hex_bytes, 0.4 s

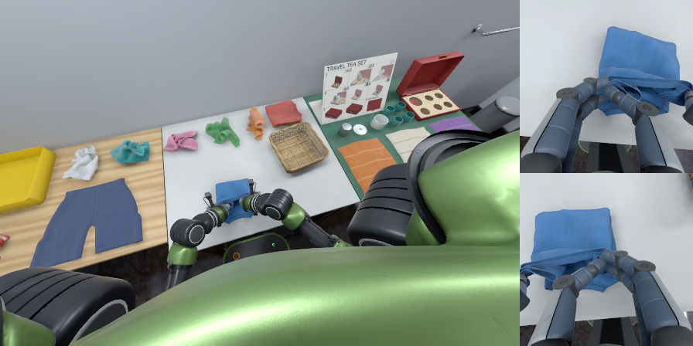R -40 728 240, -13 88 46, 97 2 23, 0, tips 0 -6 144, 12 2 146, -12 5 147. L -170 728 196, -13 88 46, 95 -2 32, 0, tips 0 2 143, 12 -4 147, -12 1 145. Base. Camera 1603, 0 90 44, 100 0 0

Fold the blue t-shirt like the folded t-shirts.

64981388D80D82E80BFFF80080080080080080080080080064B7E888C7F282A7F9FFF800800800800800800800800800800800800
